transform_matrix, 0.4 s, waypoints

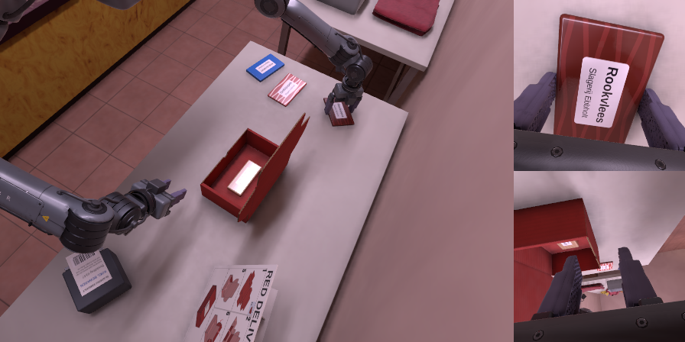R 248 -258 959, 0 71 -71, -100 0 0, 42. L 500 405 814, 0 1 -100, 77 64 0, 90. Base. Camera 567 -487 1732, -18 45 -87, 85 51 9
right matrix: 0.000 -1.000 -0.003 0.248 -0.707 -0.002 0.707 -0.258 -0.707 0.002 -0.707 0.959; gripper: 0.042
left matrix: -0.641 0.767 -0.003 0.500 0.767 0.641 0.006 0.405 0.006 0.001 -1.000 0.814; gripper: 0.090
base: 0.000 0.000 0.000

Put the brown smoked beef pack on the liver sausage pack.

left matrix: -0.587 0.809 -0.002 0.486 0.809 0.587 0.005 0.382 0.005 0.001 -1.000 0.869; gripper: 0.087
